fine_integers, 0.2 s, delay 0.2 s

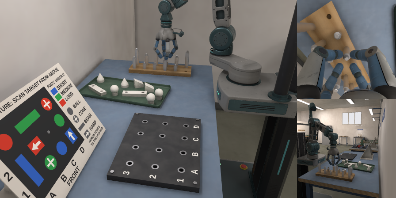R 459 -200 110, 0 0 -100, 95 31 0, 30, tips 0 -25 157, 25 0 157, 0 25 157, -25 0 157. Base. Camera 296 1174 571, 16 -87 -47, -98 -19 0
45863,-19986,10959,-18373,-25437,14,3039,0,-2482,15723,2458,0,15655,0,2456,15657,-2457,0,15656,0,0,0

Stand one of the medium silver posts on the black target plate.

45837,-19992,8168,-18373,-25446,10,3297,0,-2549,15749,2593,0,15710,0,2591,15711,-2592,0,15711,13,0,3
